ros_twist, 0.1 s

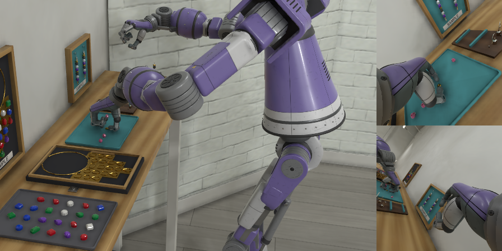R 614 -134 155, 26 62 -74, 30 68 67, 8, tips 17 31 106, 18 64 108, 6 43 74, -10 40 66. L 483 244 0, 1 0 -100, -100 5 -1, 8, tips 17 -30 106, 18 -64 107, 6 -43 74, -10 -40 66. Base. Camera -265 1495 729, 32 -84 -44, -93 -37 4

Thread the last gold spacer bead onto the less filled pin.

right_twist: {linear: {x: 0.000, y: 0.000, z: 0.000}, angular: {x: 0.00, y: 0.00, z: 0.00}}
right_gripper: {position: 0.008}
right_thumb: {thumb_x: 0.000, thumb_y: 0.000, thumb_z: 0.000}
right_index: {index_x: 0.000, index_y: 0.000, index_z: 0.000}
right_middle: {middle_x: 0.000, middle_y: 0.000, middle_z: 0.000}
right_ring: {ring_x: 0.000, ring_y: 0.000, ring_z: 0.000}
left_twist: {linear: {x: 0.000, y: 0.000, z: 0.000}, angular: {x: 0.00, y: 0.00, z: 0.00}}
left_gripper: {position: 0.008}
left_thumb: {thumb_x: 0.000, thumb_y: 0.000, thumb_z: 0.000}
left_index: {index_x: 0.000, index_y: 0.000, index_z: 0.000}
left_middle: {middle_x: 0.000, middle_y: 0.000, middle_z: 0.000}
left_ring: {ring_x: 0.000, ring_y: 0.000, ring_z: 0.000}
cmd_vel: {linear: {x: 0.000, y: 0.000}, angular: {z: 0.00}}
